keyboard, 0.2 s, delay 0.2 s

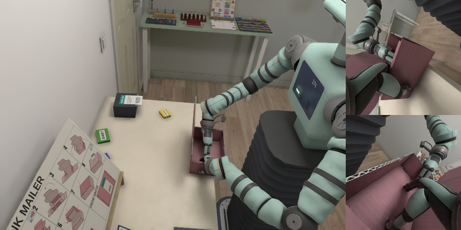R 202 893 819, -8 100 -2, -6 -2 -100, 81, tips 13 -7 102, 18 89 104, 4 90 106. L 168 879 694, -39 91 10, -8 7 -99, 4, tips 13 -33 103, 17 -49 104, 4 -50 105. Base. Camera 907, 4 64 77, 100 -6 0

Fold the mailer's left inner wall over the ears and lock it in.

L> f3 s1 j2 x4 thumb 0 2 1 index 1 -2 1 middle 0 -1 0
